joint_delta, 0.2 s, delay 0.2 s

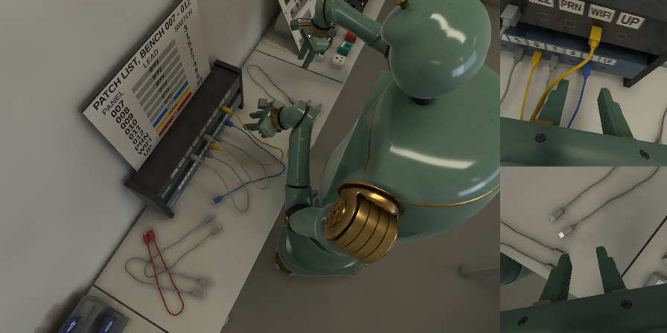R joints 10 47 4 126 113 -137 36, 375 -340 175, 17 18 -97, 70 -71 -1, 33. L joints 21 -5 -57 112 7 -117 87, 429 -32 164, 77 2 -64, 1 -100 -1, 39. Torso joints 374. Base. Camera 165 437 998, 21 -35 -91, -88 -47 -2

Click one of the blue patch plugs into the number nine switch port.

R500499500500499500500500 L443539596621524414489500
